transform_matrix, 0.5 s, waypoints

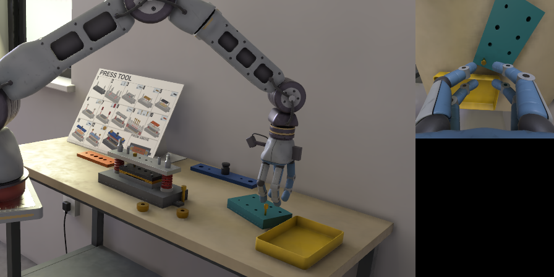R 914 -237 882, 0 0 -100, 87 50 0, 27, tips 19 -21 147, 18 21 147, -18 21 147, -18 -21 147. Camera 214 -1160 1308, 46 85 -25, 89 -46 8
matrix: -0.500 0.866 0.001 0.914 0.866 0.500 -0.001 -0.237 -0.002 0.001 -1.000 0.882; gripper: 0.027; thumb: 0.019 -0.021 0.147; index: 0.018 0.021 0.147; middle: -0.018 0.021 0.147; ring: -0.018 -0.021 0.147

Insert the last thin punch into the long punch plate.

matrix: -0.500 0.866 0.004 0.914 0.866 0.500 -0.003 -0.237 -0.005 0.002 -1.000 0.873; gripper: 0.017; thumb: 0.019 -0.015 0.147; index: 0.018 0.014 0.147; middle: -0.018 0.016 0.147; ring: -0.018 -0.015 0.147
